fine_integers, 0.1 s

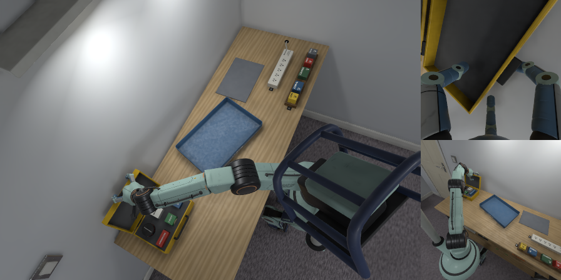R 693 387 1088, 74 -1 -67, 67 -1 74, 90, tips 0 -53 147, 46 26 147, -46 26 147. Base. Camera 123 391 2085, 30 -33 -90, -89 -44 -14
69336,38698,108830,17335,17107,7587,8960,0,-5255,14693,4590,2630,14685,-4584,2650,14678,0,0,0

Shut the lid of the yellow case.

66300,38747,109641,17288,17026,7716,8986,0,-5275,14694,4544,2617,14676,-4551,2631,14667,-16,-4,0
